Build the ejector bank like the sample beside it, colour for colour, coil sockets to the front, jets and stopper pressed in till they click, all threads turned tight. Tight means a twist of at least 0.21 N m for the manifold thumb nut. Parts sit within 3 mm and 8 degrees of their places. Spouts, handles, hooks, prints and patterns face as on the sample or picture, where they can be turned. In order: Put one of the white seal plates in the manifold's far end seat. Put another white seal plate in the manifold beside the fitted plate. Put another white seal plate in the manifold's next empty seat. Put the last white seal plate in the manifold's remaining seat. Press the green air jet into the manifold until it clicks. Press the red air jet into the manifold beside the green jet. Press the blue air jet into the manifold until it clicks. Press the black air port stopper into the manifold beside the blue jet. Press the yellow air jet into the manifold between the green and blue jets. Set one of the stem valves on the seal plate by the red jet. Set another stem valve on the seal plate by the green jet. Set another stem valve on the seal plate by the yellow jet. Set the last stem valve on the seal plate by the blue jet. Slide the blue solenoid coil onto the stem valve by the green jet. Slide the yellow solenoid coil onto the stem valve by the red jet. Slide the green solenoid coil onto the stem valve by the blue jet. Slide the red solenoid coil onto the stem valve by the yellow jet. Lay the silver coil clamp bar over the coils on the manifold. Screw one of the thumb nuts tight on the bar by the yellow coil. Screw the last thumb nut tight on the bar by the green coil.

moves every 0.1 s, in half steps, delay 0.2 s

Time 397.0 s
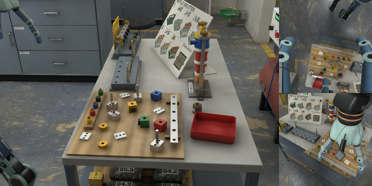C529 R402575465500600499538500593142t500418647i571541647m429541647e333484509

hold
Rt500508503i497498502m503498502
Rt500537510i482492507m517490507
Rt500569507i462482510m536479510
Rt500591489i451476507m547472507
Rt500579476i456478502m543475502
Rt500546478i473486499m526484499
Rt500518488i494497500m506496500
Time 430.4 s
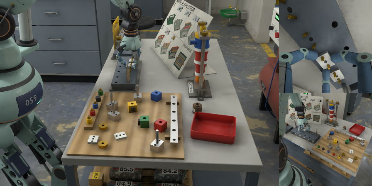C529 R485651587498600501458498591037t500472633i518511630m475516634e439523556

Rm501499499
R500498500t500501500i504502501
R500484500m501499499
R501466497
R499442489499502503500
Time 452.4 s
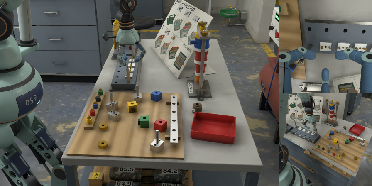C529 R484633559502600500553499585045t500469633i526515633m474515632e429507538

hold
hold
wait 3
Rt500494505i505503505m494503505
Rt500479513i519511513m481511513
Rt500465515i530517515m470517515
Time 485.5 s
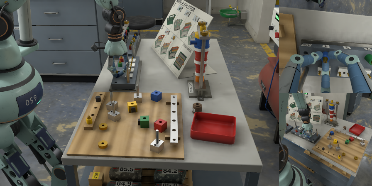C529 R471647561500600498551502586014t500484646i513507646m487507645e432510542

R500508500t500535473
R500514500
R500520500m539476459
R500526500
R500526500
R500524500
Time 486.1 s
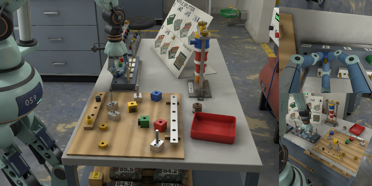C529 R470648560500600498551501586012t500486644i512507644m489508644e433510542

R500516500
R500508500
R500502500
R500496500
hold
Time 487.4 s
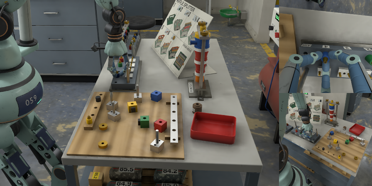C529 R471648560500600498551502586017t500483645i514508646m487509645e432510542

R500484500i499500499
R498466496
R492444482500496500500t500500499
R488432461500494500500t500497501i504502501m496502501
R479442434500490500500t500495501i505503501m495502501
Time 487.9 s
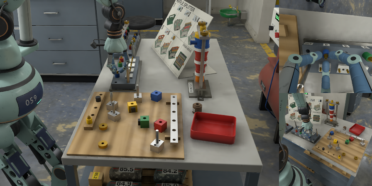C529 R470642560500600498551502586017t500483645i514508644m486509645e430507541

R470462412500486500500t500495502i505503502m495502501
R466480400501484502500m496501501
R465492398501484502500t500498501i502501501m498501501
R465504396500484500500
R466514400500484500500
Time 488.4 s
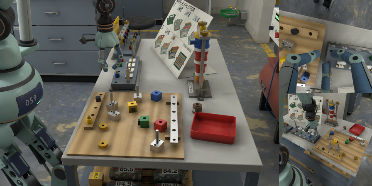C529 R463631539500600499540501591028t500478646i519511646m481511646e417497529

R470532412500486500500
R476548427500488500500
R487548455498492501500
R494538481
R498522496
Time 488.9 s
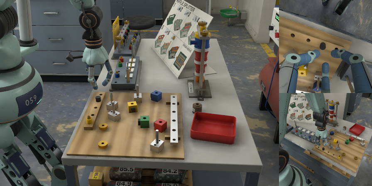C529 R455639515500600501528499596030t500477646i520511646m480512647e416497519

hold
R500500500500500500500
hold
hold
R500510500
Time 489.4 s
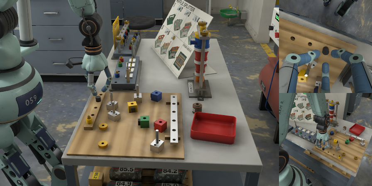C529 R454643514500600500528500596030t500477646i520511646m480512647e421500517

R500520500
R500526500
R500528500
R500526500
R500520500
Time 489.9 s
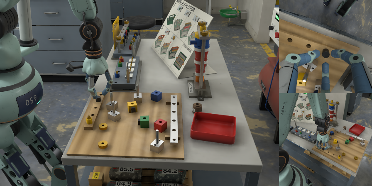C529 R454647514500600500528500596030t500477646i520512646m480512647e424502516

hold
R499504498
hold
R500500500t500505500i496498500m504497500
hold
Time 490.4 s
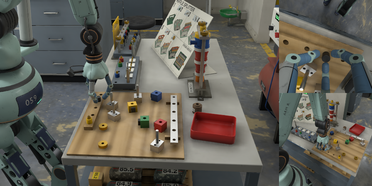C529 R454651514500600500528500596030t500477646i520511646m480512647e428505516

Rt500505500i496498500m505497500
Rt500504500i496497500m505498500
Rt500502500i497498499m503498499
Rt500506497i492495496m508495496
Rt500510495i486492492m513492492
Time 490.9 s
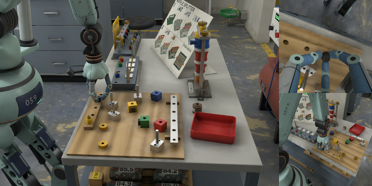C529 R454650514500600500528500596018t500483647i515509647m485508647e427505516

Rt500512494i485491491m516492491
hold
Rm514493492
hold
hold
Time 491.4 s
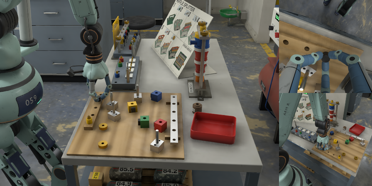C529 R454650514500600500528500596014t500485646i514507645m487507646e427505516

R500486500
R503470505
R514460533500496500500
R528460562500490500500
R537460580498488501500
R539458588500486500500
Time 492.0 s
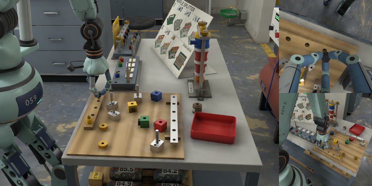C529 R455645517500600500527500596014t500485645i514507645m487507646e423502518

R540458590500486500500
R539466588501488502500
R533498573501490502500
R525532554502492499500
R515544531502496499500
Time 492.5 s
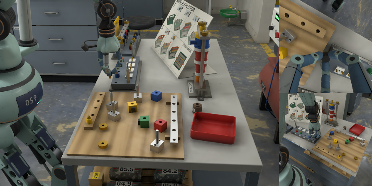C529 R466634540499600499515502599014t500485645i514507645m487507646e420499529

R506536511
R500520500
hold
hold
hold
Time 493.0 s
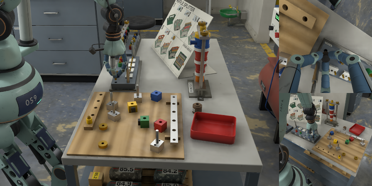C529 R470642548499600499511501599014t500485645i514507645m487507646e428505534

R498506501
R497510499i485493492
R499510498
R502510499
R500510500
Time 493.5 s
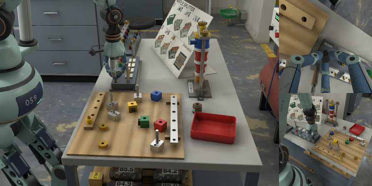C529 R469644547500600499511501599014t500485645i514508646m487507646e429506534

R500512500
R500512500
R500512500
R500508500
hold
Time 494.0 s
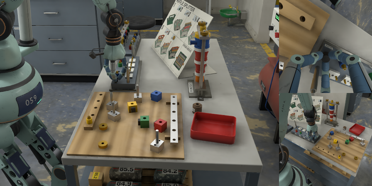C529 R470647547500600499511501599014t500485645i514508646m487507646e431507534

hold
Rt500515492i481490488m518490489
Rt500526483i468482474m531482474
R500502500t500534473i459477458m540477458
R500508500t500534473
R500514500t500533474
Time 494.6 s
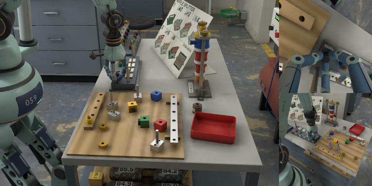C529 R470647547500600499511501599013t500486645i513508645m488507645e431508534

R500520500i460476458
R498526501m540477458
R498526501
R498524501
R498516501
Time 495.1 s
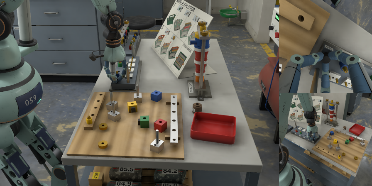C529 R470649547500600500511500599012t500487644i513508644m488507644e432509535

R498506501
R498500501
R498496501
hold
R500496500
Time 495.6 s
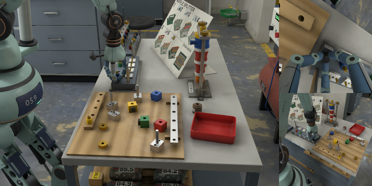C529 R470648547500600499511501599012t500487644i513507644m488506644e432508534

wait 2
Rt500518489i476486483m524486483
R498496501t500501500i499500500m501500500
Rt500498500i501501500m499501500
Ri501501500m499501500
Rt500500499m500500499
hold
R500490500
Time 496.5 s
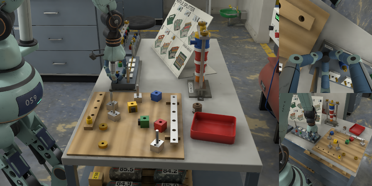C529 R470648548500600499511501599018t500484645i515509645m485508646e432508535

R500474500m502500499
R499450494
R495424482t500499500i501500500m499501500
R489416460t500495502i504502501m495503502
R482428434t500494502i505502501m494503502
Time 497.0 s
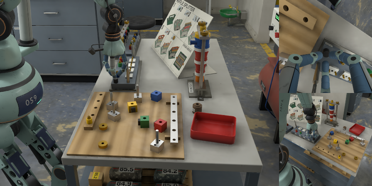C529 R469640547500600499511501599017t500484644i515509645m486508645e428505533

R477450412t500495502i504502501
R474476398500502500500t500497501m497502501
R472498392
R473512394t500499500m499501500
R472522395t500499500i501501500
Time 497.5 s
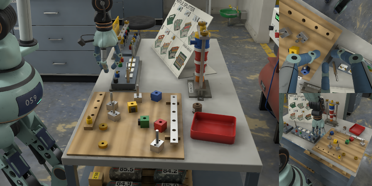C529 R463626525500600500512500599029t500478646i519511646m480511647e412494524

R472528395498502501500
R472530395
R473532394
R474536398500500500500
R476542403500502500500
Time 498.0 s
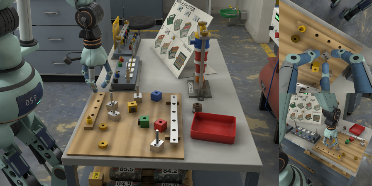C529 R455632497500600500513500599031t500477646i520512646m480512646e412495513

R481542424
R487536452
R494524476
R498512492
R499504498
